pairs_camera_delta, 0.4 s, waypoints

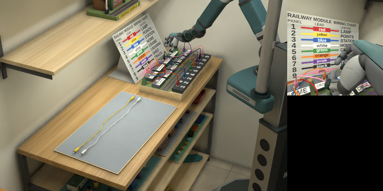R 128 -255 2499, -51 75 42, -33 -63 70, 11, tips 18 29 106, 18 65 107, 6 43 74. Base. Camera 2102, 0 -85 -52

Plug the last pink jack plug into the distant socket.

position x=-38 y=+30 z=-9 rotation rx=-9.4 ry=+0.2 rz=+8.7 grip=+1 thumb thumb_x=+0 thumb_y=+0 thumb_z=+0 index index_x=+0 index_y=+0 index_z=+0 middle middle_x=+0 middle_y=+2 middle_z=-2 | base forward=+0 left=+0 turn_left=+0.0
